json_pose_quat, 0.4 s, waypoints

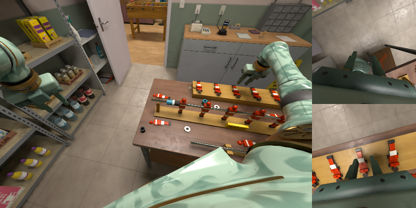R 392 -736 102, 17 -12 -98, -58 -82 0, 34. L 500 218 213, 19 6 -98, 32 -95 0, 42. Base. Head -23 50. Camera 127 -30 520, 59 -25 -77, -39 -92 0
{"right": {"position": [0.392, -0.736, 0.102], "rotation": [0.030, 0.948, -0.302, 0.097], "gripper": 0.034}, "left": {"position": [0.500, 0.218, 0.213], "rotation": [0.015, -0.981, -0.164, -0.099], "gripper": 0.042}, "base": [0.000, 0.000, 0.000], "head": [-0.401, 0.880]}

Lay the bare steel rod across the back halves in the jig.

{"right": {"position": [0.371, -0.730, 0.170], "rotation": [0.018, 0.910, -0.402, 0.099]}, "left": {"gripper": 0.043}}
